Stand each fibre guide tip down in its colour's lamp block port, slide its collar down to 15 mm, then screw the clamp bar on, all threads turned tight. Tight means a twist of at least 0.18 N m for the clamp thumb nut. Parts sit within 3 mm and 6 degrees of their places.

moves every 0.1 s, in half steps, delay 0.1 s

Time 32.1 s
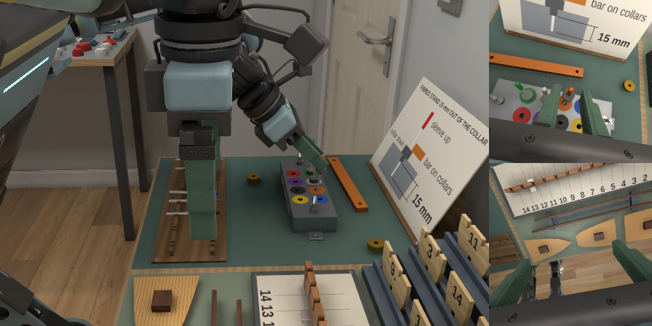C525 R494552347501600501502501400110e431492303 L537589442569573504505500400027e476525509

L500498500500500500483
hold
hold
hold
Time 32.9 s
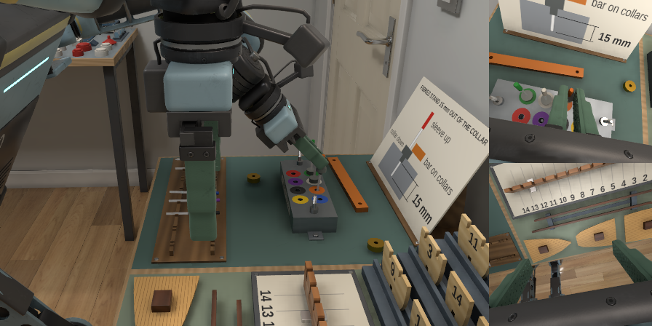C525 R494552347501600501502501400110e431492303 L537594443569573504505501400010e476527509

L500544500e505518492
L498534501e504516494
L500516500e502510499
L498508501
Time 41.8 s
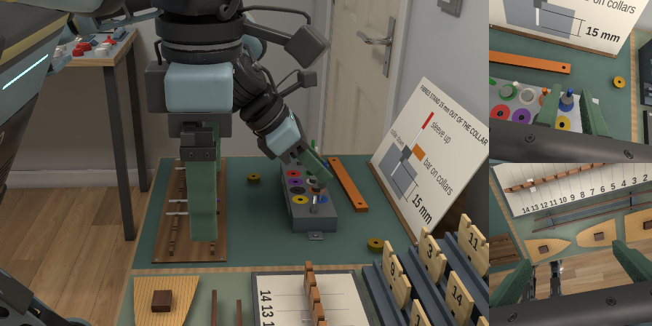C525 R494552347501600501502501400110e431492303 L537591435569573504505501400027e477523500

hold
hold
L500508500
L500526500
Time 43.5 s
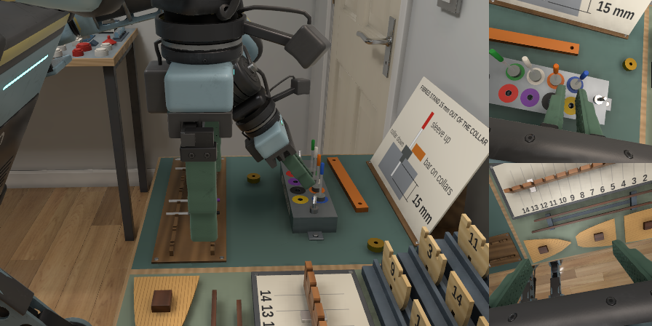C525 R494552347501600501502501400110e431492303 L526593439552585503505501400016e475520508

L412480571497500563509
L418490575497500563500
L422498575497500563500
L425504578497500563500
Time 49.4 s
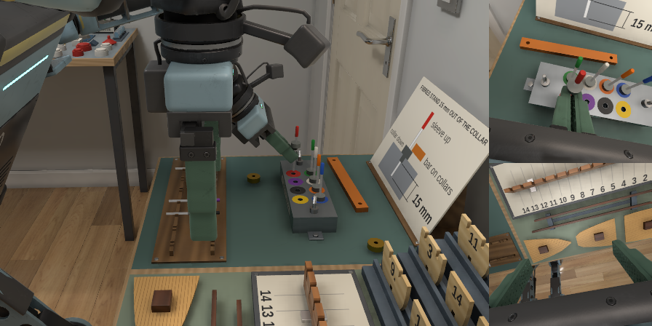C525 R494552347501600501502501400110e431492303 L526595458569573504505501400003e470527525

L500512500
L500512500
L500512500
L500512500e503502492
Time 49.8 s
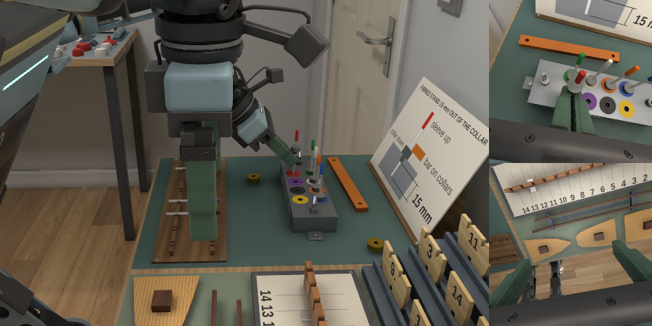C525 R494552347501600501502501400110e431492303 L526598458569573504505501400003e470528524

L500512500
L500510500
L498514501
L500510500
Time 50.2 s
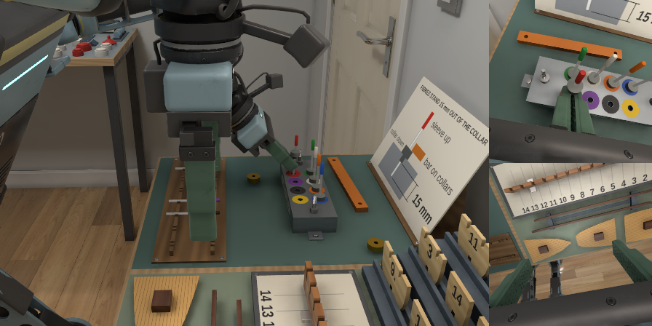C525 R494552347501600501502501400110e431492303 L526600458569573504505500400003e471529524

hold
hold
hold
L500500500500500500521
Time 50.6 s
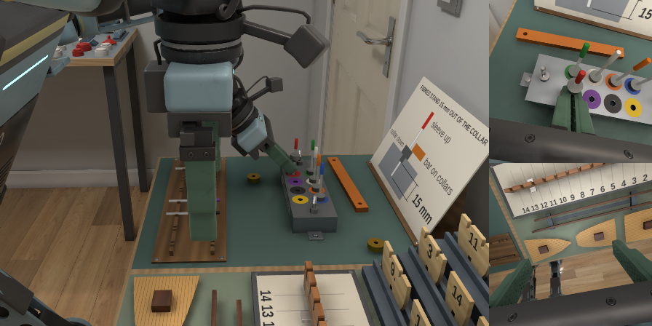C525 R494552347501600501502501400110e431492303 L526601458569573504505500400003e471530524

hold
hold
hold
L498490501
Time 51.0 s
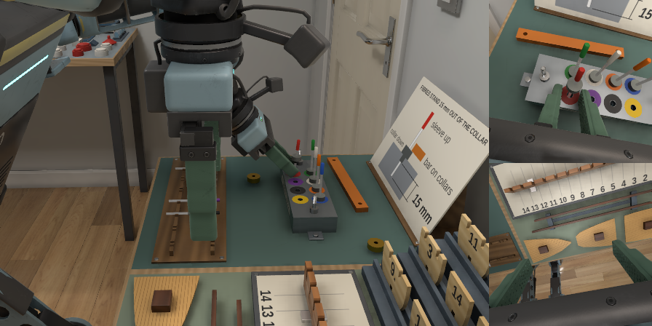C525 R494552347501600501502501400110e431492303 L526601458569573504505500400024e471530524

L498470501
L504454500500500500503
L513450499e492468501
L513462501500498500500
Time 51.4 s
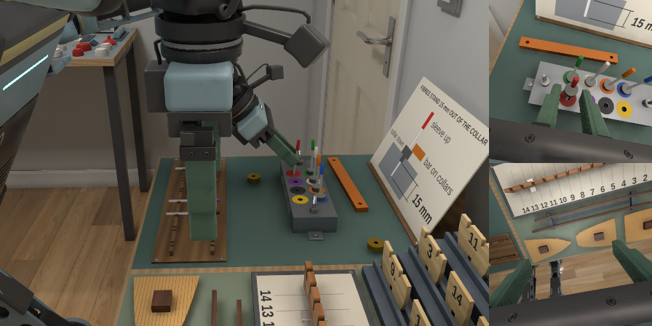C525 R494552347501600501502501400110e431492303 L527593458569573503505500400027e469525525

hold
L503496501
hold
L500500500500500500483
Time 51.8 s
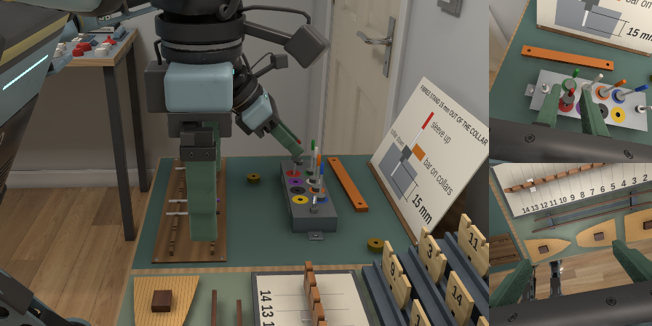C525 R494552347501600501502501400110e431492303 L528591459569573504505500400027e469524525

hold
hold
hold
L500512500
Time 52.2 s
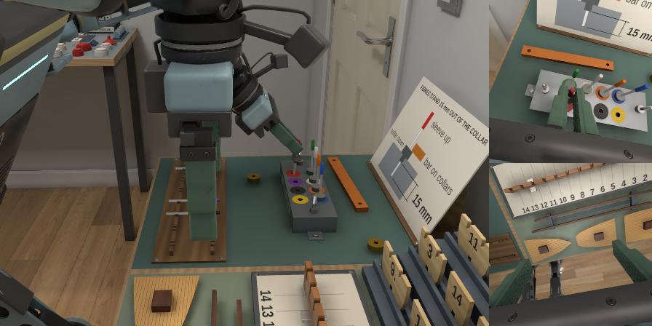C525 R494552347501600501502501400110e431491303 L528591458569573504505500400010e469524525

L500532500
L500542500
L500536500
L500524500e505512496
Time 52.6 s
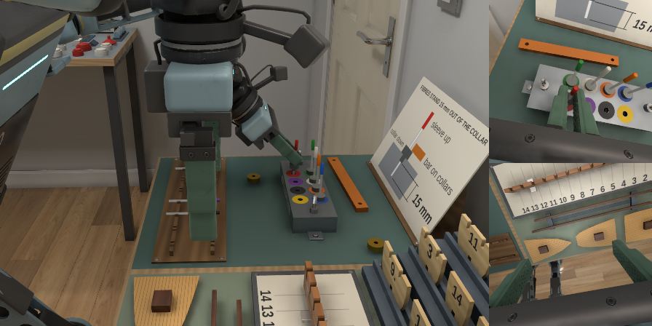C525 R494552347501600501502501400110e431492303 L528598458569573504505500400010e471528524

Re501506497 L500516500e503504497
L500510500e502504499
Le500502500
hold
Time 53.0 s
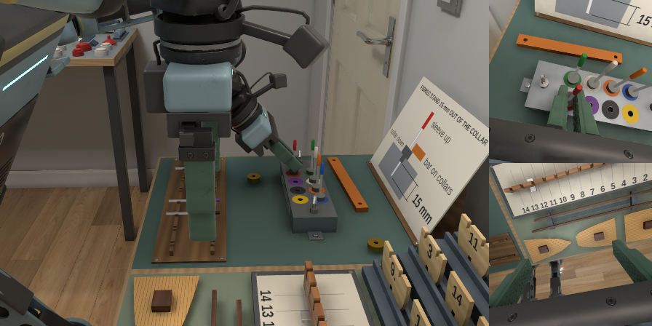C525 R494552347501600501502501400110e431492303 L528599458569572504505500400010e471529524

hold
hold
L477492496499500515507
L456478491499500530500
L440470485498500544500
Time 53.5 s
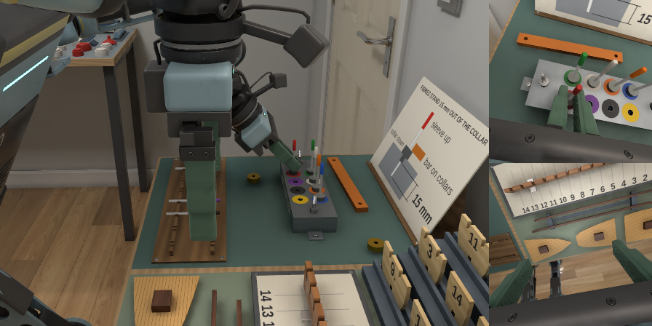C525 R494552347501600501502501400110e431492303 L523597458561579504505501400017e470526524

L431476477498500555500e496464489
L431484471497500559500
L434490468496500562508
L438496468496502562500
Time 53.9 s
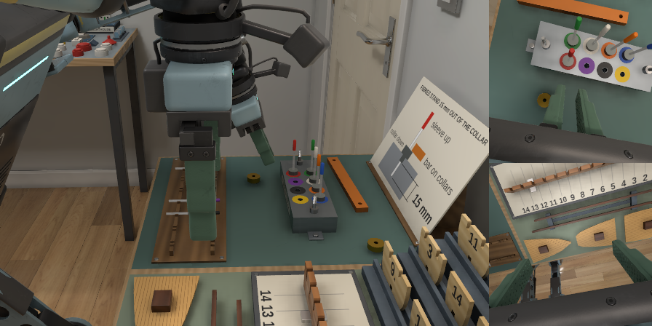C525 R494552347501600501502501400110e431492303 L510594453530596502505501400023e470522521

L441500469496502562500
L443504469498500561500
L445506470498500561500e521532460
L448508471497500559500
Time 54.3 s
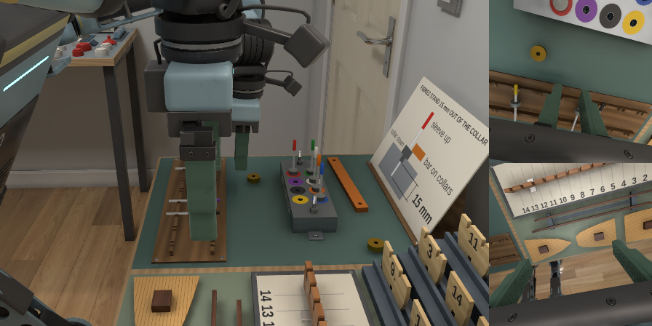C525 R494552347501600501502501400110e431492303 L498594446484599500504501400025e475528513

L451510472497500559500
L454516475496500557500
L459518477497500553500
L468520484498500544500
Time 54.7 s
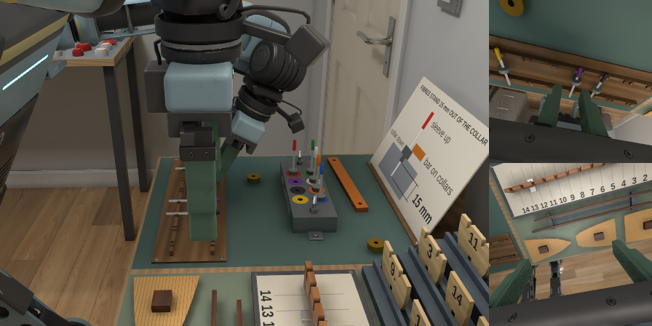C525 R494552347501600501502501400110e431492303 L488597441445583498504500400025e479540505

L480518493499500530500
L490510497499500515500
L497504499500500504500
hold
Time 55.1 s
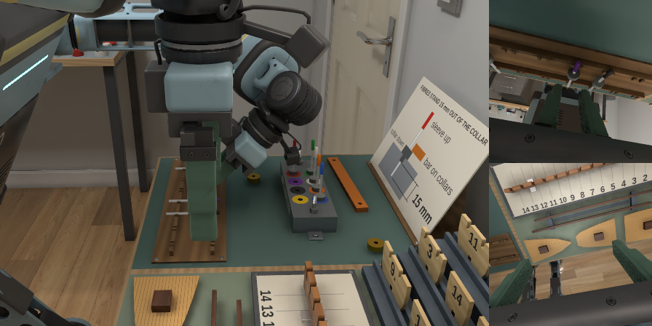C525 R494552347501600501502501400110e431492303 L484600439430571497504500400025e479545502

hold
L486514501500500500492e498496507
L472528500
L470530501
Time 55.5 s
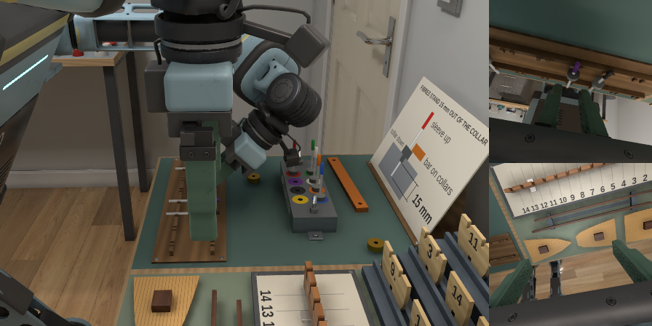C525 R494552347501600501502501400110e431492303 L482602439430571497504500400017e479545503

L474524499
L483516500
L491510499
L497506499
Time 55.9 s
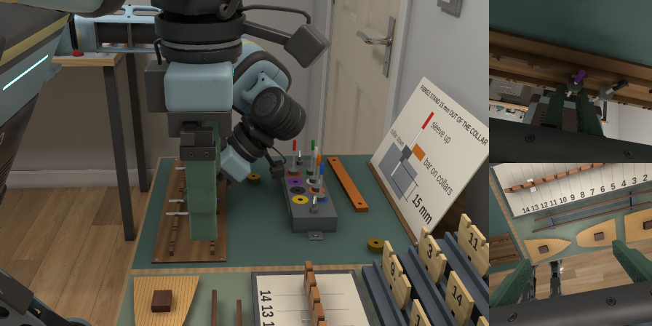C525 R494552347501600501502501400110e431492303 L477607439430571497504500400017e479547504

hold
hold
L500498500500500500484
hold
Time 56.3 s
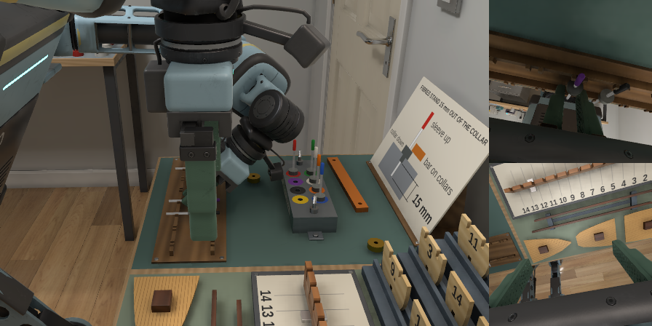C525 R494552347501600501502501400110e431492303 L477607439430571497504500400017e479548504

hold
hold
hold
hold
L503478501500500496500
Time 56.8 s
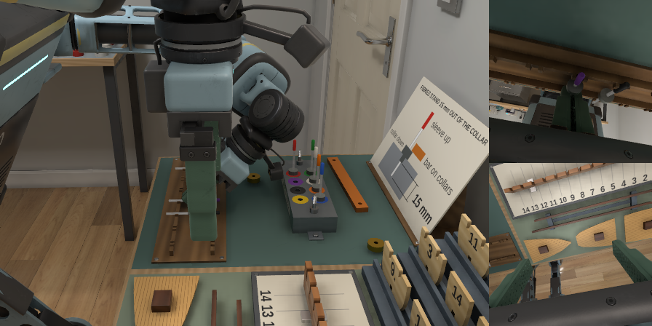C525 R494552347501600501502501400110e431492303 L477607439430571497504500400003e479548504

L510456505501500487500
L528442511502500467500
L547442516503500447500
L561454519503500437500e483414533
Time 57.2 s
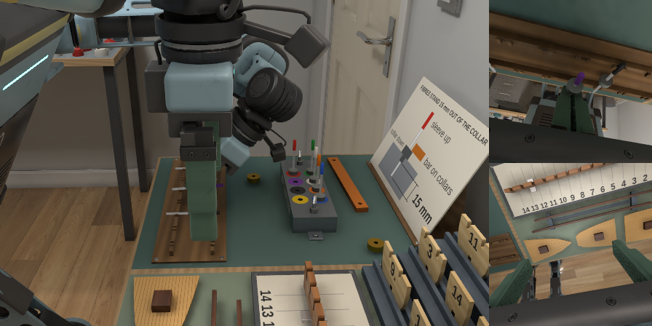C525 R494552347501600501502501400110e431492303 L481598441443582498504500400003e477536509

L566470521503500435500e479424529
L571482522503500435500
L574488520504500434500
L574494519504500434500
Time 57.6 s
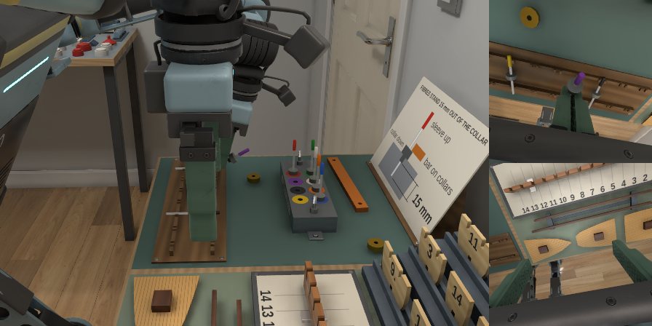C525 R494552347501600501502501400110e431493303 L496591445488599500504500400003e473523515

L573496517503500435500
L575500516503500435500
L574502514503498435500e494486502
L573504510503500437500e500494496
